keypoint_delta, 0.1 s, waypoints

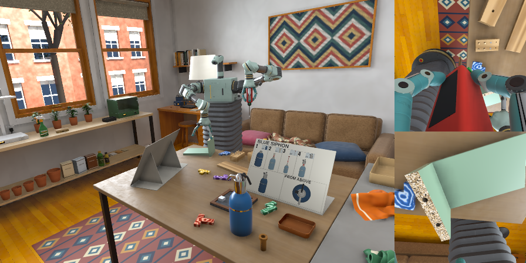R 26 554 1944, -2 100 5, -44 -5 89, 142, tips 0 -97 137, 83 48 138, -83 48 138. L 367 285 1878, 1 100 -3, -18 -2 -98, 39, tips 0 24 145, 21 -19 145, -28 -6 145. Base. Camera 705, -2 26 97, 100 7 0

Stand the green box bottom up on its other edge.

R465500513392498486619503509t500502501i500500500m500500500 L500499501503500513498500485t500462474i457529459m550521458 B500500500
